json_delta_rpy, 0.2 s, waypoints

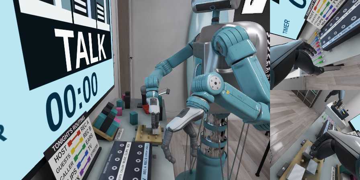R 347 180 72, -4 -2 -100, -1 100 -2, 6, tips 15 35 124, 21 56 125, 4 56 125. L 266 541 165, -14 32 -94, -92 -40 0, 58, tips 15 -10 124, 21 -83 125, 4 -84 125. Base. Camera 344 987 482, 13 -95 -27, -99 -13 -1

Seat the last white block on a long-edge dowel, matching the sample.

{"right": {"position": {"x": -1.2, "y": -3.0, "z": -17.1}, "rotation": {"roll": -0.5, "pitch": -0.1, "yaw": -0.1}, "thumb": {"thumb_x": 0.0, "thumb_y": 0.1, "thumb_z": 0.0}, "index": {"index_x": 0.0, "index_y": 0.7, "index_z": 0.9}, "middle": {"middle_x": 0.0, "middle_y": -0.1, "middle_z": 0.0}}, "left": {"position": {"x": -0.2, "y": -0.1, "z": 0.2}, "thumb": {"thumb_x": 0.1, "thumb_y": 0.1, "thumb_z": 0.0}, "index": {"index_x": 0.0, "index_y": -0.4, "index_z": 0.4}}}
